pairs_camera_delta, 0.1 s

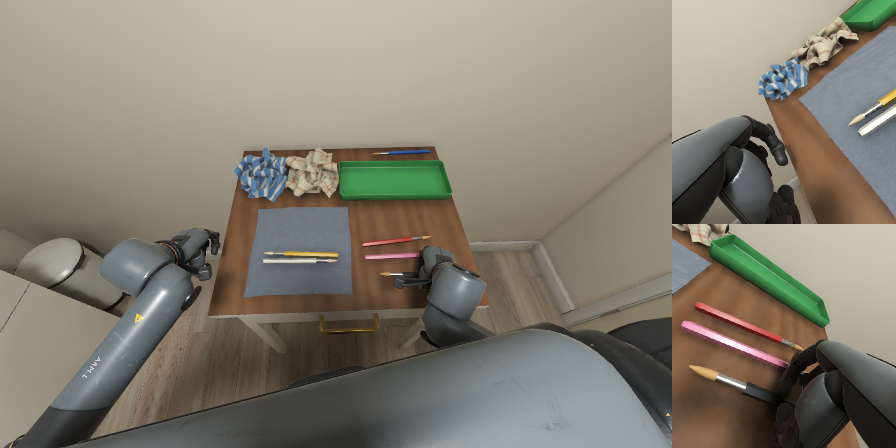R 214 126 667, 0 55 84, 28 -80 53, 1, tips 17 33 107, 25 56 108, 6 45 65, -13 42 58. L -294 86 635, -1 56 83, 4 83 -55, 12, tips 18 -27 107, 26 -66 109, 6 -44 75, -13 -40 66. Base. Head -13 56. Camera 1438, 0 -55 -83

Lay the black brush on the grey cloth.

R: position x=+0 y=-5 z=-8 grip=-1 thumb thumb_x=+1 thumb_y=+3 thumb_z=-1 index index_x=+0 index_y=-3 index_z=-1 middle middle_x=+0 middle_y=+0 middle_z=+0 ring ring_x=+0 ring_y=+0 ring_z=+0 | L: position x=+0 y=+0 z=+0 grip=+1 thumb thumb_x=+0 thumb_y=+0 thumb_z=+0 index index_x=+0 index_y=+0 index_z=+0 middle middle_x=+0 middle_y=+0 middle_z=+0 ring ring_x=+0 ring_y=+0 ring_z=+0 | base forward=+0 left=+0 turn_left=+0.0
